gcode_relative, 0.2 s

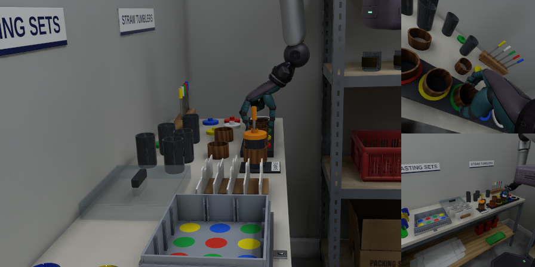R 430 -160 47, 0 -1 -100, 99 -11 0, 52, tips 14 12 124, 25 79 125, 5 79 125, -10 43 56, -22 42 51. Base. Camera 373 1251 385, 16 -95 -25, -99 -16 -5

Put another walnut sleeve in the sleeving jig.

G91 G1 X0.1 Y0.4 Z0.0 A0.0 B0.0 C0.0 S37.0
